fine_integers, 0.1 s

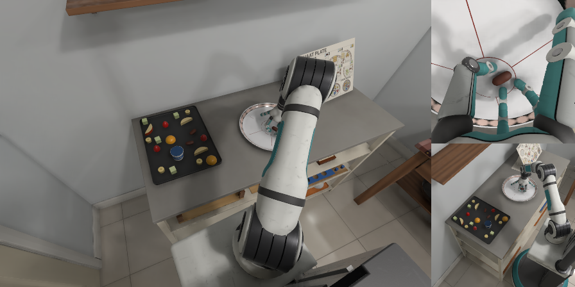R 510 -429 859, 0 0 -100, -41 91 0, 46, tips 0 -31 146, 110 -36 132, 18 25 146, -18 24 146, -107 -34 135. Base. Camera 10 152 1640, 55 -26 -79, -43 -90 0
51018,-42907,85887,-6598,30698,14,4560,0,-3131,14613,10960,-3566,13210,1807,2481,14607,-1814,2438,14612,-10671,-3438,13483,0,0,0

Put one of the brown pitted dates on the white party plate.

50987,-42826,87345,-6585,30705,39,5595,0,-3698,14658,11250,-3654,12942,2107,2781,14707,-2014,2738,14712,-11271,-3638,12883,1,-9,-1
